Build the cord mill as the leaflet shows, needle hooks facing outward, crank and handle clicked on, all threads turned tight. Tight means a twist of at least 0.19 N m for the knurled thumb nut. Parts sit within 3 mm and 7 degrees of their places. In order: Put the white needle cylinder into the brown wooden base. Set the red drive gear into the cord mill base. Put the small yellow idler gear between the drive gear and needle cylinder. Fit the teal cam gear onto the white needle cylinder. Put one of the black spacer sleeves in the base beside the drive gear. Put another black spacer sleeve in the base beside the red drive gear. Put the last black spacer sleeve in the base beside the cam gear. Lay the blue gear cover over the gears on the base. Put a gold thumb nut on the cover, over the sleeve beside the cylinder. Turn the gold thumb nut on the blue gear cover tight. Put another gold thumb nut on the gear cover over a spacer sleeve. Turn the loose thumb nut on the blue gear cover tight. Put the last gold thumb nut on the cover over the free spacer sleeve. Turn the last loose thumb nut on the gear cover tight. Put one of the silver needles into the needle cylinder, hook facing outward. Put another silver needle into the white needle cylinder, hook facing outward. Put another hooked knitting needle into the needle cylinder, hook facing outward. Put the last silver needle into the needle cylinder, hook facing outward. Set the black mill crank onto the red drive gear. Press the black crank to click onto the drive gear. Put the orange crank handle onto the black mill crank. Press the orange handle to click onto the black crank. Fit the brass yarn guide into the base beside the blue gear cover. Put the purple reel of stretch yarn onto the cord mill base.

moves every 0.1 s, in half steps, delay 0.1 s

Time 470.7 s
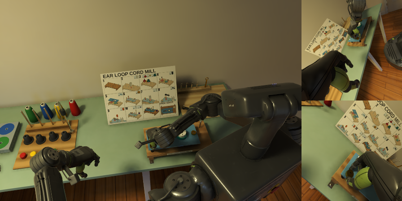C545 R495727400498600500469499595009t515530624i516563625m507545563r490542556l478542551e565682423 L435692351501600500439500420025t515481625i515426625m507456574r490459566l479461560e452653269

Rt504513496i502485495r500501500
Rt501506498i500493498
Rt499500500i500501500r500499500
Rt499497500i500502500r500499500
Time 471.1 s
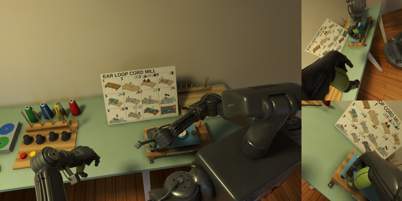C545 R495727399499600500469499595009t515530624i516564626m507545563r490543556l478542551e564681423 L436692351501600500439500420025t515481625i515426625m507456574r490460566l479461560e452653269

Rt500495500i501504500
Rt500494500i500504500m500499504r500499502l500498502
Rt500496500i499504499m500500506r500499506l501497503
Ri499502500m500500506l500498505
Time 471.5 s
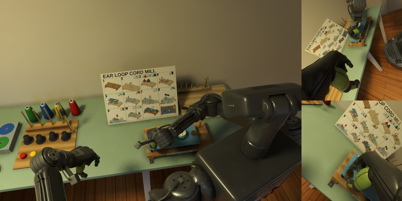C545 R495727399500600500469500595017t515525624i516569626m507544565r490541557l478540552e564681423 L436692351501600500440500420025t515481625i515426625m507456574r490460566l479461560e452653269

Rm499500506
R502496500m499499505r500500502l500500502
Rm500500502r500500502l501500502
R502492500500484500500m500500502
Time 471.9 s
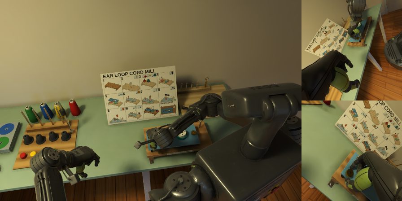C545 R495726399500600500469500595018t515524624i515571626m506543572r490541562l478539556e564681423 L435692351501600500440500420025t515481625i515426625m507456574r490459566l479461560e452653269

R502490498500460500500m500500502r500500502
R504488501500436500500r500500502l500500502
R504486501500416500500e556470550
R504488501500406500500e564466551
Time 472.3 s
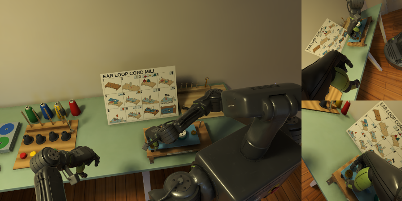C545 R495725399500600500438500578018t515524624i515571626m506543574r490541565l479539558e569679428 L435692351501600500440500420025t515481625i515426625m507456574r490459566l479461560e452653269

R502494498498404500500l500500501e565474543
R502498498498404500500
R502498500500404502500
R502498500500410502500e531464521
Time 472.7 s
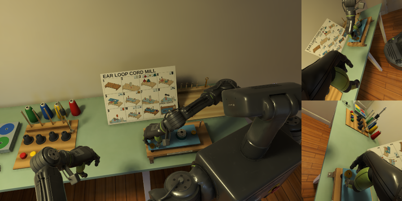C545 R495724399501600500402501519018t515524624i515571626m506543574r490541565l479539560e582673437 L436692351501600500439500420025t515481625i515426625m507456574r490459566l479461560e452652269

R500496500498420502500
R500496500498426502500
R502502500498426502500
R502504500500426500500
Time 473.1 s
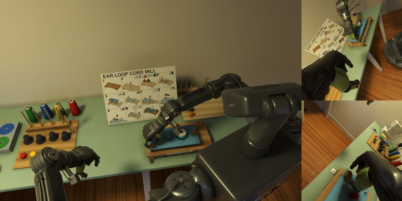C545 R495724399501600500408500460018t515524624i515571626m506543574r490541565l479539560e586667440 L435692351501600500440500420025t515481625i515426625m507456574r490459566l479461560e452653269

R502508500500428500500t501504501i500494500
R502510498500434502500
R503508496500452502500i500494499
R502502498500478500500t500505500i500494500
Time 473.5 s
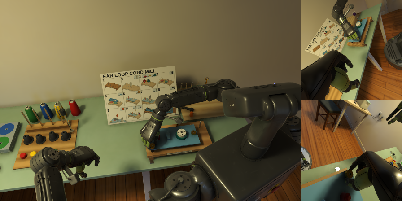C545 R495726399500600499438500421013t515527625i515566626m506543574r490541565l479539560e581673437 L435692351501600500440500420025t515481625i515426625m507456574r490460566l479461560e452653269

Rt500503500i500495500
Rt500501499i500498500
Rt500507498i501494498m500500499l500500499
Rt501514496i502488496m500500497r500500497l501500498
R502500500500512500500t502519495i503483494l501500497
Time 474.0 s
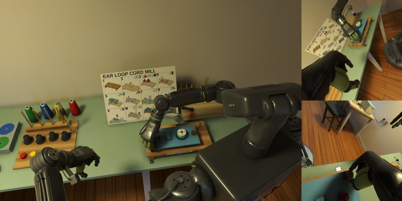C545 R495726399501600499443500418010t515528625i515563626m506543574r490541565l479539559e579674435 L436692351501600500440500420025t515481625i515426625m507456574r490460566l479461560e452653269

R504498501500536500500m500500497
R504498499502556500500t501519494m500500497r500500497l501500497e528474518
R504498499502566500500i502483494m500500497
R504498499500572500500t503518495m500500497r499500497l500500498e523490511
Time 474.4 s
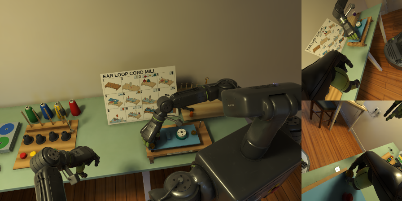C545 R495727399501600500425501434008t514530624i516562625m506544570r491541562l479539556e583671438 L435692351501600500440500420025t515481625i515426625m507456574r490459566l479461560e452653269

R504498499498576500500t504517495m500500497r499500497l500500498e518542499
R504498499500582500500e510570487
R504500501500588500500m500500497r500501497l500501498
R504500501500594500500
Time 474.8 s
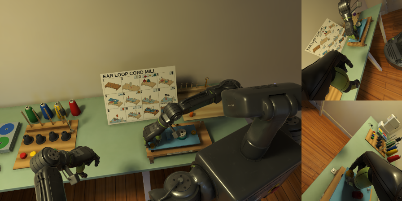C545 R495727399501600500401501483008t514531624i516563626m506544567r490540559l479539554e587677438 L435692351501600500440500420025t515481625i515426625m507456574r490459566l479461560e452653269

R504498499500596500500m500500497
R504498499500598500500m500501498r500501499l500501499
R504500499500598498500e429514456
R504500499500598498500e422504451
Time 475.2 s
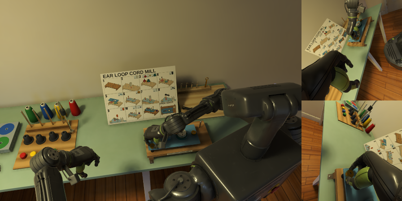C545 R495726399499600499414500551008t515531624i516563626m506544564r490541557l479540552e580684432 L435692351501600500440500420025t515481625i515426625m507456574r490459566l479461560e452653269

R505498497500588498500m500501499r500501499l500501499e428492454
R505498497500572498500e439478463
R506498497501546496500e457474476
R506498497500520498500
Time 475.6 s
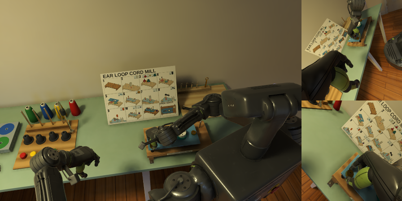C545 R495726399499600500461500592009t515530624i516563626m506545563r490542556l478541551e566682424 L435692351501600500439500420025t515481625i515426625m507456574r490459566l479461560e452653269

R505498497500506498500
hold
Rt502515495i502483494
Rt501507498i501492498
